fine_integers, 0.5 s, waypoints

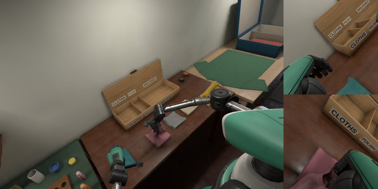R 549 -6 862, -35 0 -94, 94 2 -35, 0, tips 14 41 125, 17 54 126, 3 51 125, -13 47 122, -27 48 110. L 542 268 928, 34 -13 -93, -88 31 -37, 69, tips 15 -5 124, 21 -89 126, 4 -89 126, -13 -90 122, -27 -92 108. Base. Camera 97 329 1692, 65 -40 -65, -62 -77 -15
54948,-587,86250,-20108,-20483,3613,0,1402,4104,12486,1673,5427,12640,324,5079,12543,-1274,4726,12158,-2713,4842,10967,54245,26842,92768,-16678,23686,-4550,6922,1501,-476,12444,2128,-8883,12560,379,-8914,12567,-1264,-8957,12153,-2734,-9153,10839,0,0,0

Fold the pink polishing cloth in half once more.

57598,-584,83857,-19345,-19468,4946,0,1714,6506,11501,1961,3611,11919,477,4417,12162,-1275,4721,12159,-2704,4839,10967,54241,26832,92767,-16677,23690,-4556,6964,1510,-443,12442,2123,-8903,12558,383,-8935,12569,-1260,-8978,12153,-2727,-9175,10841,1,9,1
